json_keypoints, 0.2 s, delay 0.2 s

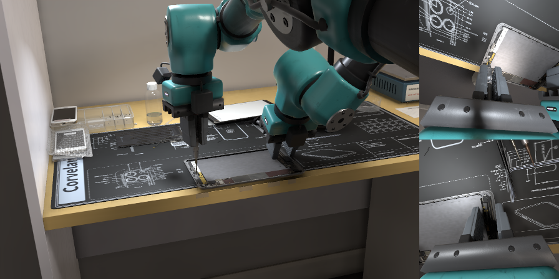R 809 -116 22, 46 -14 -88, -29 -96 0, 24. L 834 64 80, 0 0 -100, -10 -100 0, 10. Camera 123 465 393, 80 -48 -37, -53 -85 -4
{"right": {"points": [754.7, -99.8, 127.1, 815.6, -95.0, 21.5, 802.9, -137.6, 21.6]}, "left": {"points": [833.4, 63.7, 199.7, 832.5, 49.3, 79.6, 835.4, 79.1, 79.8]}}

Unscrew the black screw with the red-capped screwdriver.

{"right": {"points": [754.8, -99.7, 127.1, 812.2, -106.6, 21.5, 806.4, -126.1, 21.6]}, "left": {"points": [833.3, 65.8, 194.7, 840.2, 58.6, 74.7, 826.5, 73.1, 74.7]}}
